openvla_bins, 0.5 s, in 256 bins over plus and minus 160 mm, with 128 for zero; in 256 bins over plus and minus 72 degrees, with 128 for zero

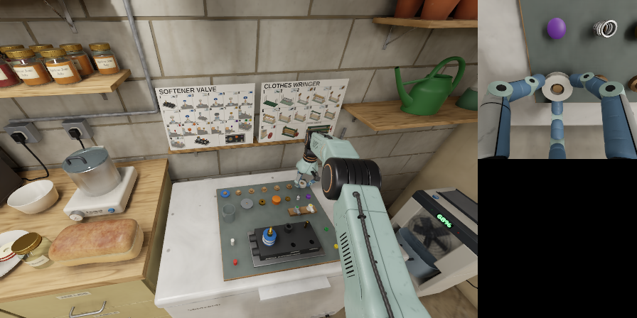R 310 116 921, 0 77 63, -93 -23 28, 37, tips 0 -27 146, 23 13 146, -23 13 147. Base. Camera 704, 0 -78 -63

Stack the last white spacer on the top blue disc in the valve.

121 114 104 128 128 128 40 128 128 128 128 128 128 128 128 128 128 128 128
